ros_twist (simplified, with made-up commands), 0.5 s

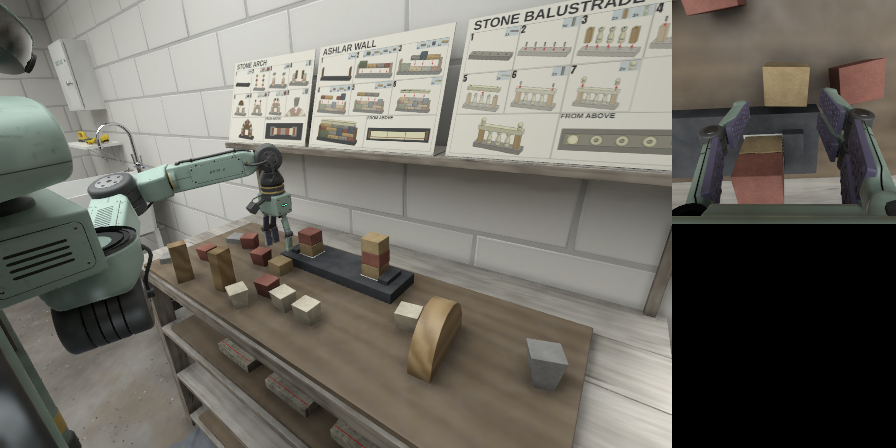R 687 145 107, 0 0 -100, 6 100 0, 68. Base. Camera 136 -551 498, 70 61 -37, 63 -77 -7

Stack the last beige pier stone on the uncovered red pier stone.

twist: {linear: {x: -0.014, y: 0.005, z: -0.044}, angular: {x: 0.00, y: -0.01, z: -0.02}}
gripper: {position: 0.068}
cmd_vel: {linear: {x: 0.000, y: 0.000}, angular: {z: 0.000}}
